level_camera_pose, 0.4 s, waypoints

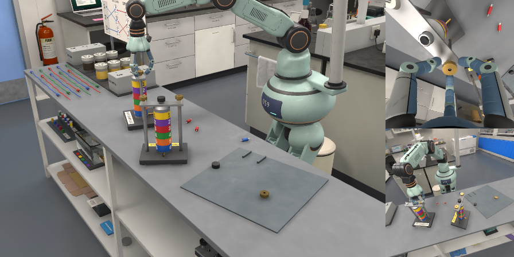R -228 527 1627, 0 100 0, 60 0 -80, 37, tips 0 -27 147, 23 14 146, -23 13 146. Base. Camera 783, -1 44 90, 100 2 0
R443632657500600500560500420037t500500500i500500500m500500500 B500500500

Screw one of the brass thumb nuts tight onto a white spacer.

R443632657499600500600501494027t500506500i496498500m504498500
